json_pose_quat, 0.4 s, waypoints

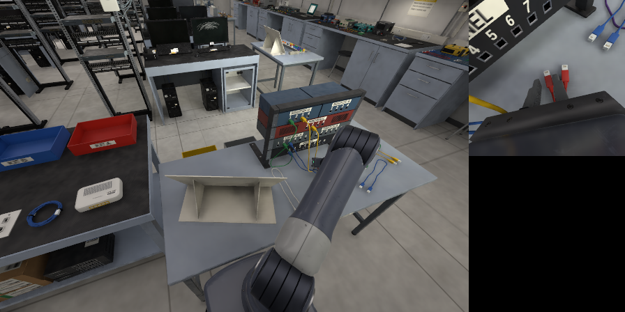R 494 -535 26, 62 -33 -71, -46 -89 1, 25. Base. Head -20 45. Camera 17 124 753, 66 -24 -71, -34 -94 0
{"arm": {"position": [0.494, -0.535, 0.026], "rotation": [0.093, 0.898, -0.218, 0.370], "gripper": 0.025}, "base": [0.000, 0.000, 0.000], "head": [-0.351, 0.785]}

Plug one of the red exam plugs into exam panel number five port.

{"arm": {"position": [0.494, -0.535, 0.019], "rotation": [0.092, 0.899, -0.214, 0.371]}}
